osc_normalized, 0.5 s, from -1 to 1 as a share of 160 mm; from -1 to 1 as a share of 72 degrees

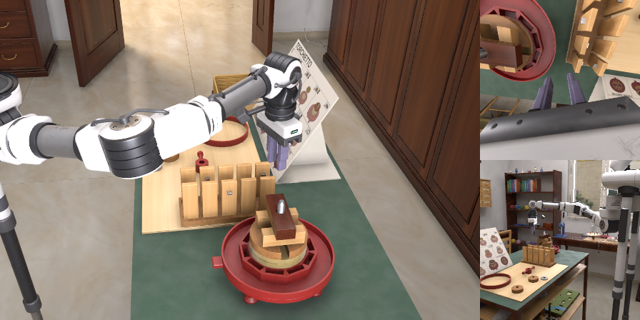R 825 52 209, 1 0 -100, -47 88 -1, 28. Base. Camera 679 -900 858, 5 83 -56, 100 -5 2

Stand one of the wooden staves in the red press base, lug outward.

[0.008, 0.251, -0.287, 0.000, -0.003, -0.267, 0.50, 0.000, 0.000, 0.000]
